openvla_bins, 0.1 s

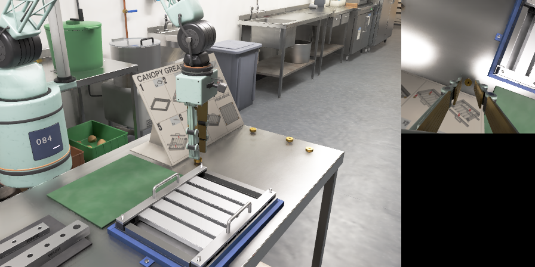R -8 45 1133, 0 91 41, -42 37 -83, 40. Base. Camera 1422, 0 -91 -41

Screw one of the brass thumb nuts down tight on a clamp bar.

128 132 130 128 128 128 59 128 128 128
